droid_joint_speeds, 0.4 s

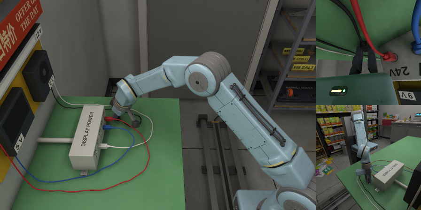R joints 41 52 7 79 -6 31 -13, 622 -394 19, 37 -14 -92, 54 84 8, 13. Torso joints 445. Camera 450 359 821, 0 -72 -70, -100 -2 1

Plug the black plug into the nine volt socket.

[0.00, -0.01, 0.00, -0.01, 0.00, 0.02, -0.01, 1.00, 0.000]
